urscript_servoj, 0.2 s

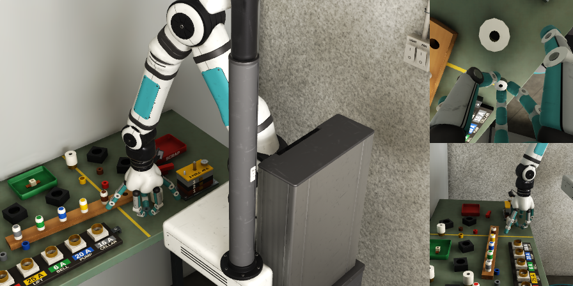R joints -12 21 137 -1 22 -135, 403 75 44, 0 -1 -100, -86 52 0, 17, tips 0 -16 146, 90 -29 145, 10 13 145, -10 14 146, -100 -33 140. Torso joints 724. Base. Camera -748 928 1250, 59 -57 -57, -70 -71 -1
servoj([-0.2163, 0.3664, 2.3898, -0.0193, 0.3888, -2.3645])
rq_move(228)
set_thumb([0.000, -0.016, 0.146])
set_index([0.090, -0.029, 0.145])
set_middle([0.010, 0.013, 0.145])
set_ring([-0.010, 0.014, 0.146])
set_little([-0.100, -0.033, 0.140])
set_torso([0.724])
set_base([0.000, 0.000, 0.0000])

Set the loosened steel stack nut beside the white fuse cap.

servoj([-0.2317, 0.4387, 2.3802, -0.0073, 0.3203, -2.3687])
rq_move(252)
set_thumb([0.000, -0.003, 0.139])
set_index([0.089, -0.029, 0.145])
set_middle([0.004, 0.005, 0.140])
set_ring([-0.004, 0.004, 0.140])
set_base([0.000, 0.000, 0.0001])
